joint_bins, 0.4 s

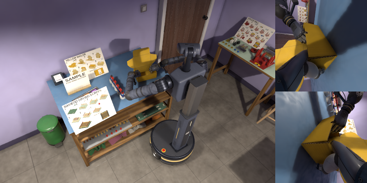R joints 64 37 -89 98 41 -38 -11, 580 -71 855, 52 -15 -84, 21 98 -4, 29, tips 14 24 124, 21 70 125, 4 66 125, -12 67 121, -27 66 109. L joints 42 40 -55 85 82 -40 -89, 615 141 847, 63 -8 -77, 12 99 0, 4, tips 12 -38 124, 19 -56 124, 3 -58 124, -12 -58 121, -28 -58 109. Torso joints 724. Base. Camera -803 984 2397, 58 -35 -74, -52 -85 0

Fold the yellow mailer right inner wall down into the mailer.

146 116 119 105 201 113 96 69 128 129 128 128 127 128 128 128 128 128 128 128 128 128 128 128 128 128 128 128 128 128 0 128 128 128 128 128 128 128 128 128 128 128 128 128 128 128 128 128 128 128
